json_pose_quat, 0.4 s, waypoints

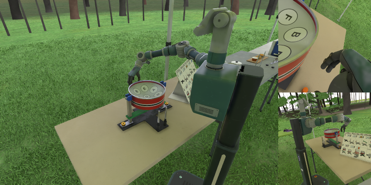R 618 -204 182, -16 6 -99, 38 93 0, 50, tips 15 15 124, 24 79 125, 6 79 125, -10 40 66, -22 39 60. Base. Camera -30 781 822, 45 -72 -52, -85 -52 -1
{"arm": {"position": [0.618, -0.204, 0.182], "rotation": [0.084, -0.193, -0.977, -0.016], "gripper": 0.050, "thumb": [0.015, 0.015, 0.124], "index": [0.024, 0.079, 0.125], "middle": [0.006, 0.079, 0.125], "ring": [-0.010, 0.040, 0.066], "little": [-0.022, 0.039, 0.060]}, "base": [0.000, 0.000, 0.000]}

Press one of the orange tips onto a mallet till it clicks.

{"arm": {"position": [0.618, -0.203, 0.062], "rotation": [0.157, -0.265, -0.951, -0.039], "ring": [-0.010, 0.041, 0.066], "little": [-0.021, 0.039, 0.060]}}
